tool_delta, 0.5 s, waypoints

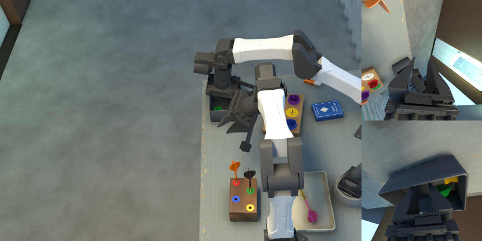R 15 1293 1203, -10 98 16, -26 13 -96, 26. L -20 1123 938, -63 70 33, -68 -71 19, 32. Camera 1323, -10 75 65, 99 13 0

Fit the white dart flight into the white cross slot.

R498500496500499500498 L499499500500499501500
